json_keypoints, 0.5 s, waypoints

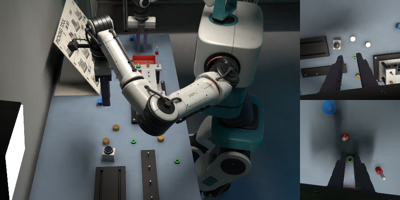R 438 -314 16, 0 0 -100, -98 -20 0, 19. L 399 320 229, 0 0 -100, 31 -95 0, 32. Base. Camera 77 1147 981, 16 -74 -65, -97 -22 2
{"right": {"points": [437.6, -314.2, 135.9, 456.6, -310.5, 15.9, 418.7, -318.2, 15.9]}, "left": {"points": [398.7, 320.1, 349.2, 406.4, 295.5, 229.2, 390.7, 344.5, 229.2]}, "base": [0.0, 0.0, 0.000]}

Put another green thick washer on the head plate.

{"right": {"points": [414.5, -268.5, 180.5, 424.4, -266.7, 60.5, 404.8, -270.5, 60.5]}, "left": {"points": [398.8, 319.8, 349.5, 406.5, 295.1, 229.5, 390.8, 344.2, 229.4]}, "base": [0.2, 0.1, 0.000]}
